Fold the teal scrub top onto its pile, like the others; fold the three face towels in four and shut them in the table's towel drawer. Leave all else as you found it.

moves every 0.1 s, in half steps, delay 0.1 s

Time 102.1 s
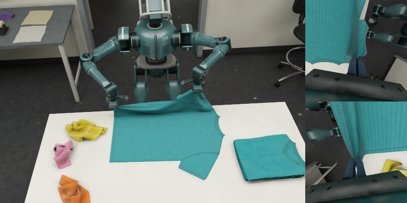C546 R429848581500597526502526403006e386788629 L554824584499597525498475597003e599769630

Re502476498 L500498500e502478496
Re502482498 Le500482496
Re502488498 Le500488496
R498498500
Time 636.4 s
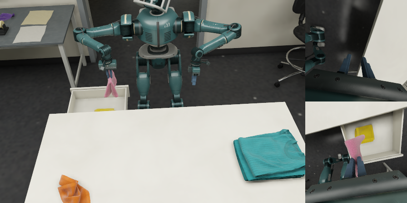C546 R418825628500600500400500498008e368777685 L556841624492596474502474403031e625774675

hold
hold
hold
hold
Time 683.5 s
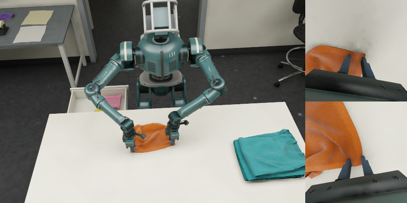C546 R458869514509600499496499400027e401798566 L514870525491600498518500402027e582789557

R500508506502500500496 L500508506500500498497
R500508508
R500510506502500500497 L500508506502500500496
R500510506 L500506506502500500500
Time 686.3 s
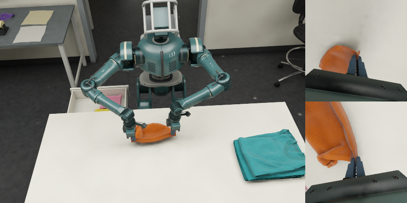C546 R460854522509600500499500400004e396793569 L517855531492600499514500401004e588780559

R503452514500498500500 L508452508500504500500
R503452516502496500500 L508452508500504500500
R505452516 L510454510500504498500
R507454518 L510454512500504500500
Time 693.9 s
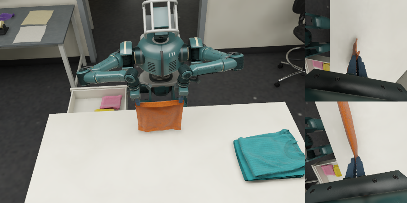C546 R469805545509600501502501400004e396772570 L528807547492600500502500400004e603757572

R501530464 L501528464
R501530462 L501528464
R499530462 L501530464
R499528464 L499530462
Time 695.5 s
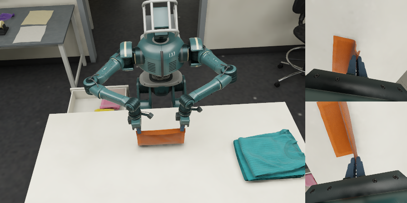C546 R469832515509599495502495400004e404783563 L529834518492600495502495400004e595771563

R501528472496500500500 L501528472496500500500
R499526476 L501526474496500500500
R499522480496500500500 L501522478
R499518482 L501520482496502500500
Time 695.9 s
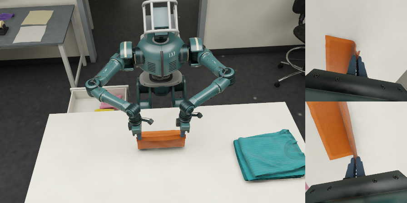C546 R470838509509599493502493400004e406786561 L529839512492599493502493400004e592774561

R501516486 L501514486
R500512488 L500512488498500500500
R500506492498498500500
hold
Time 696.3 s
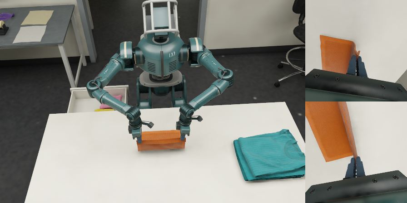C546 R470841506509599492502492400004e408787560 L529842509492599492502492400004e591776561

hold
hold
hold
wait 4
R500502506496500500500 L500502504496500500500
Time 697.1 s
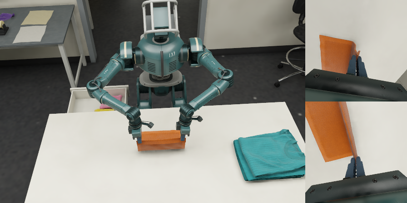C546 R470841506509599492502492400004e408787560 L529842509492599492502492400004e591777561

R500506512494500500500 L500506510494500500500
R497508516492500502500 L501508516492502500500
R499510520492500502500 L499508520490502500500
R499510524490500500500 L499510524488500500500
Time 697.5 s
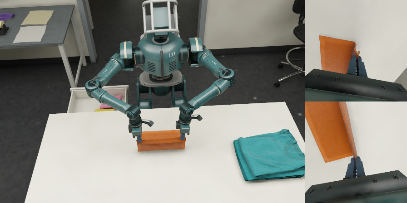C546 R469842509509599488502487401004e406788562 L529844511492599487501487401004e593776561

R499512530488500500500 L499512528488500500500
R497512532486500499500 L499514530486500499500
R499514532484500499500 L499514530484500499500e520494511
R499518532482500499500 L499518530484500499500e514492509
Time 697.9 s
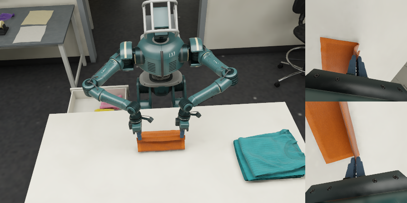C546 R469845515509597479502478402004e400789565 L529846517492597478502478402004e597776564

R497522532482500501500 L499520530482500499500e516502509
R497522530484500501500 L499522530482500499500e512508506
R499520528484500499500 L501522528482500499500
R499522528482500499500 L501522528482500499500
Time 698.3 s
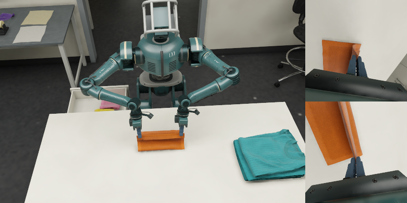C546 R469849521509594467502467406004e396791569 L528850524492594466502466406004e600776565

R497522530482500499500 L499522530482500499500
R497524528482500499500 L499524528482500499500
R499526526482500499500 L499526524482500499500
R499528524482500501500 L499528522482500499500
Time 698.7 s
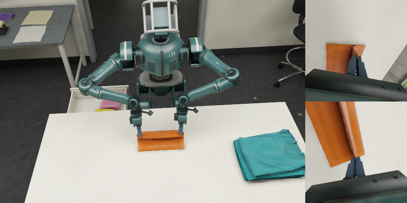C546 R469854527510589455502455411004e392794573 L528855530492589454501454411004e602779566

R499526522482500501500 L499528522482500499500
R499526522484500499500 L499526522484500499500
R499526522484500499500e496518510 L499524520484500499500
R497524518488500500500 L499522518486500499500
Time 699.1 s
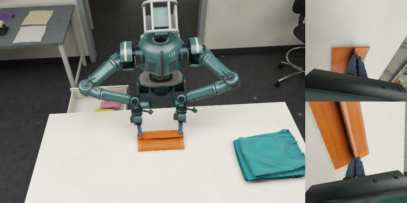C546 R469860532510583445502444417004e390799576 L528861534492583444501444417004e601786566

R497518514490500500500 L499520516490500500500
R500514512492500500500 L500516512494500500500
R500512510 L500512508494500500500
hold
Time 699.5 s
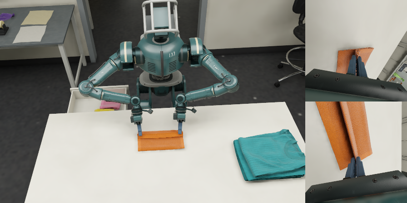C546 R468864535510579439501439421004e390802578 L528865537492579439502439421004e601791566

R500502502498500500500 L502502502
hold
hold
R500498500500502502510 L500498500500498498510
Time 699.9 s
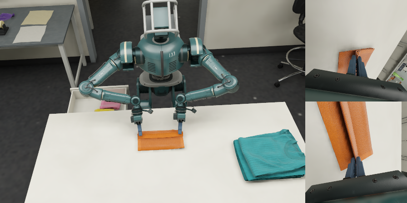C546 R468864535511578439501438421004e390803578 L528865538492578438502438421004e601792566

R500498500500502502513 L500498502500498498513
R500496502 L500496504
R498496504500500500509 L500496504500500500507
R500496502 L500496504
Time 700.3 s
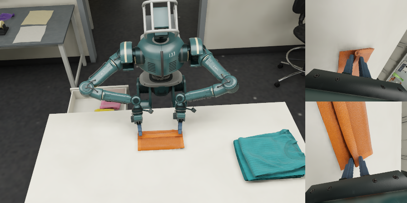C546 R468864536509578439501438421021e390803578 L528865538493578438502438421021e600792566

R500496502
L500500502
hold
hold
hold
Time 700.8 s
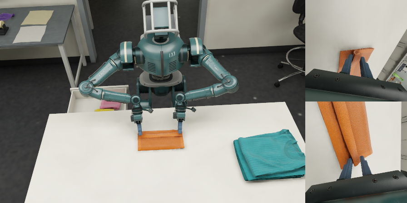C546 R468863536509578439501438421024e390803578 L528864539493578438502438421024e600792566

R496496502502500500500 L502498502502500500500e500488498
R492488506504500500500 L504494502e502488500
R490482508504498500500 L504492502502500500500
R488482508506498500503 L506492504502500500500
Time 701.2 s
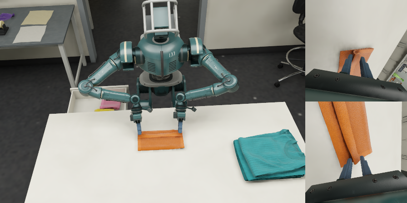C546 R467861537509580440501440420024e389802579 L528864539493579439502439421024e600790566

R484478509508500500500 L508490504502500500500
R482476509508502498503 L510490504504500500503
R488478506510506496500 L510488506504500500500
R498482500512512496500 L510486506504500500500
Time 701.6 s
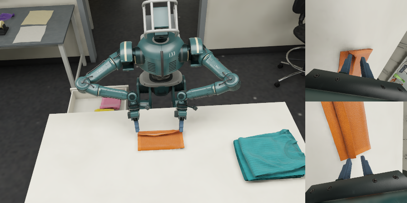C546 R464857539510583444501444417028e386798581 L530862540493580441502441419027e602789567

R506484496514520495500 L512486506504500500500
R510484494516524493504 L514484507506502500500
R508484492516524493500 L516484507506500500500
R508484492518524493500 L516484505506500500500
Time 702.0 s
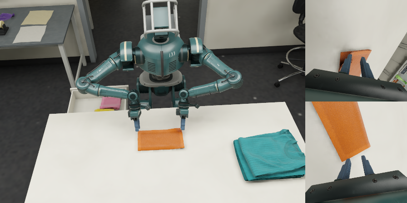C546 R465853538506588453486454412032e387796579 L533858542492582444501444417027e606786569

R510484494518526493500 L518486501506500500500
R510482494518526493503 L520488499506500500500
R510482492516526493500 L520490499508500500500
R510482492516526493500 L520488497508500500500
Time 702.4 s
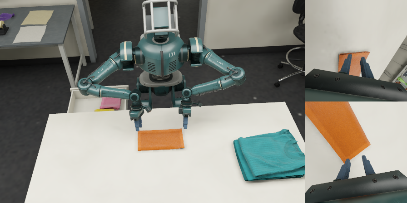C546 R467850537504593464468467411035e391795575 L536856542492585447502447415027e610783572

R510482494518524493500 L520488497508500500500
R510482494518524493503 L520488497506500500503e517480517
R512486494516526493500 L520488499506500498500e515478515
R516490493514528493500e517490483 L520486499508500498500
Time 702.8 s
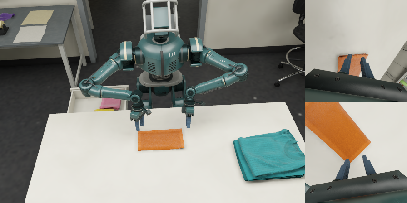C546 R469846535503597475450480416038e394794571 L541853541492587452502452412030e614779576

R522498495510528494500e525496479 L520486499508500500500
R528504495508530498500 L520488497508500500500
R532510495508530498500 L520488499508500500500
R532508493506532498503 L520488499506500500500
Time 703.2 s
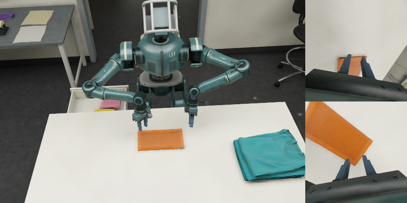C546 R474846534502598482433488427038e400794567 L545850541492590457501457410030e617776579

R532508493506532498500 L520488499506500500500
R532508495506530498500 L520488499508500500500
R532510495506530498500 L520488499508500500500
R532510495506530498500 L520488499508500500500
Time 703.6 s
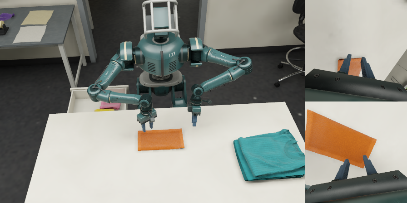C546 R481848533500599487418493443041e407796562 L549848541492592462501462408030e621774583

R532508495506532498500 L520488499508500500500
R532508493506532498503 L520486497506500500503
R532508493506530498500 L520486499506500500500
R530508495506528498500 L518488499506500500500
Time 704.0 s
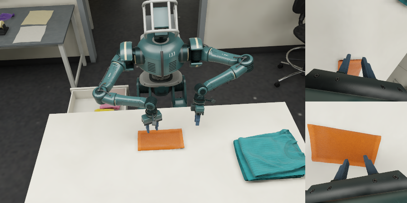C546 R488849532499600492407496464044e415798558 L553845540492594466501466406033e623772587

R528508497506526498500 L516490499506500500500
R526506497506524498500 L516490499506500500500
R524506495504522498500 L516490499506500500500
R522506497504520500500 L514492499506500500500
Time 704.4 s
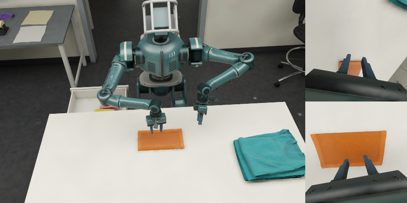C546 R494851531499600497402499481044e421800556 L557843540491595471502471404033e625772590

R518504497504518500500 L510494498e500488504
R516504497502516498503 L510494498504500498500e500492502
R514504499502512498500 L508494500e500496502
R512504498502510500500 L508496500
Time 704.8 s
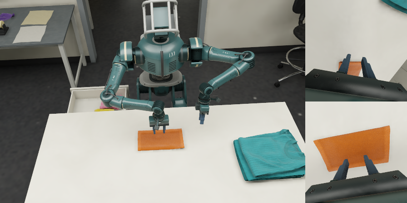C546 R498852530500600499400500494047e426801555 L559841540492596474501474403033e626770592

hold
hold
hold
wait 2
R500516500
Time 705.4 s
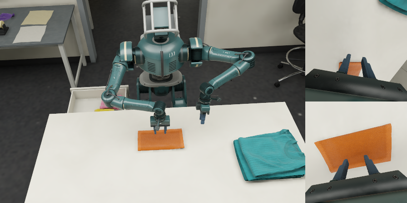C546 R499852530500600500400500498047e427802555 L560841540492596474501474403033e626770592

R500532498500500498500
R500546498
R498548498
R498546500
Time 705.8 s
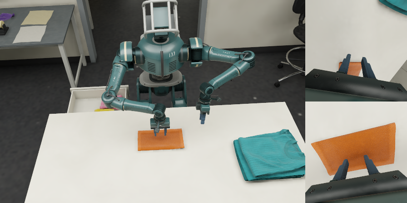C546 R499858530500600500400500498047e427804556 L560841540492596474501474403033e626770592

R500538498
R500524498
hold
hold
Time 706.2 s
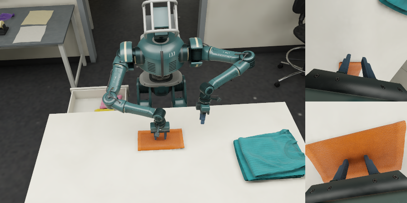C546 R499866530500600500400500498047e428808557 L560841540492596474501474403033e626770592

hold
R500502500
R500506500
R500510500
R500510500
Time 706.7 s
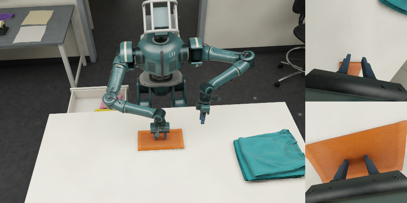C546 R499867530501600500400501498047e428808557 L560841540492596474501474403033e626770592

R500510500
R500510500
R500512500
hold
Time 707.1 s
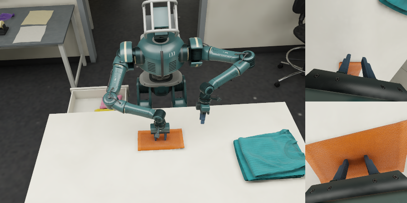C546 R499868530501600500400501498047e428809557 L560841540492596474501474403033e626770592

hold
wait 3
R500510500500502500495
hold
hold
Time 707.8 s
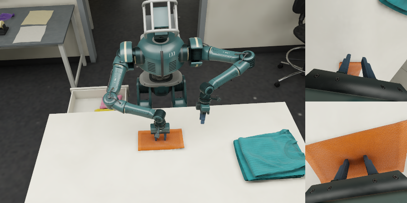C546 R499868529501600499400501498042e428809557 L560841540492596474501474403033e626770592

R498508502502500500500
R498510502502500500495
hold
hold
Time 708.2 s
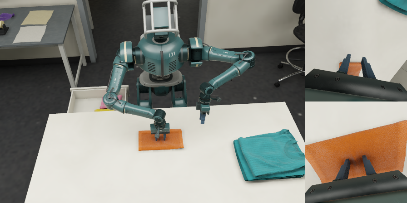C546 R499868530501600500400501498038e428809557 L560841540492596474501474403033e626770592

hold
R498510502500500500496
hold
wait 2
R498510502502500500494
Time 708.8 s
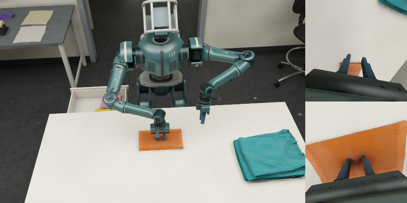C546 R499868530501600499400501498034e428809557 L560841540492596474501474403033e626770592

hold
hold
hold
R500512502502500500496
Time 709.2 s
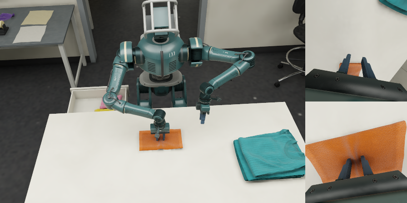C546 R499868530501600499400501498029e428809557 L560841540492596474501474403033e626770592

hold
R498510502
hold
R498510502500500502495
hold
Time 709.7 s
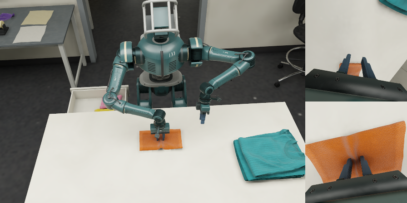C546 R499868530501600500400501498021e428809557 L560841540492596474501474403033e626770592

hold
hold
R500510502502500500495
hold
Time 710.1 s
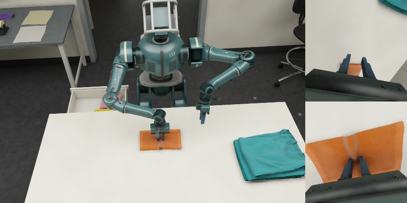C546 R499868530500600499400500498018e428809557 L560841540492596474501474403033e626770592

hold
hold
R498512502502500500491
R498510502502500500491
R498510500500502500495
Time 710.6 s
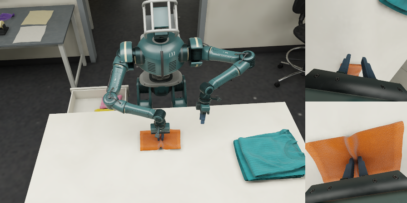C546 R499868530501600500400501497010e428809557 L560841540492596474501474403033e626770592

R498510500500502500495
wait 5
R498512500
hold
R498510500
hold
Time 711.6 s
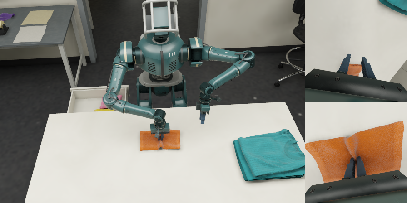C546 R499868530501600500400501498008e428809557 L560841540492596474501474403033e626770592

hold
R500498500
R498496502
R498490502
R500480500
R500468498
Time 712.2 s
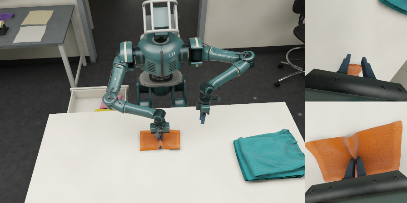C546 R498867530501600500400501498008e428809557 L560841540492596474501474403033e626770592

R500464500
R500460500
R500458500
R502458498
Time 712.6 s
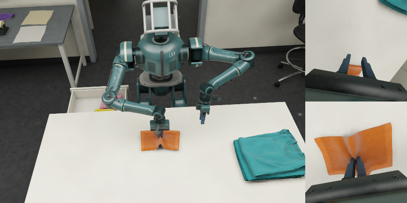C546 R498860530500600500400500498008e427805556 L560841540492596474501474403033e626770592

R500460500
R500458500
R500458500
R500458500
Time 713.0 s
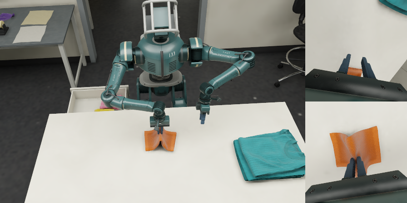C546 R498851530501600500400501498008e427801555 L560841540492596474501474403033e626770592

R500456500
R500458500502500500500
R500458498
R502458500
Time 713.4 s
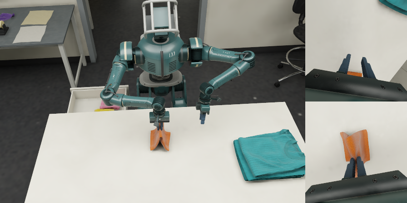C546 R498842530500600500400500498008e427797554 L560841540492596474501474403033e626770592

R500458500
R500462500e498468496
R500464498e502458494
R500466498e502466496
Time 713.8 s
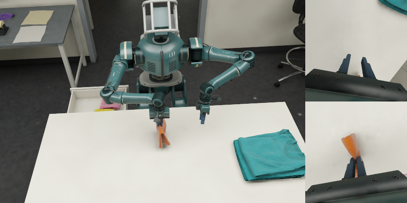C546 R498833530500600500400500498008e427792553 L560841540492596474501474403033e626770592

R500472500500500500500e502480498
R500478502
R500484500
R500490500
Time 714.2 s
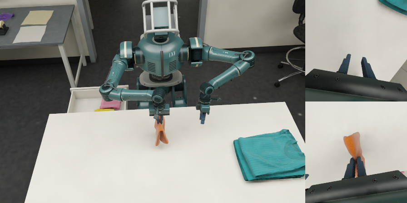C546 R498827530500600500400500498008e428787552 L560841540492596474501474403033e626770592

hold
R500500500
hold
hold
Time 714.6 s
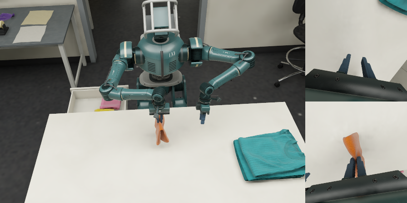C546 R498826530500600500400500498008e428786552 L560841540492596474501474403033e626770592

hold
hold
R500500498
hold
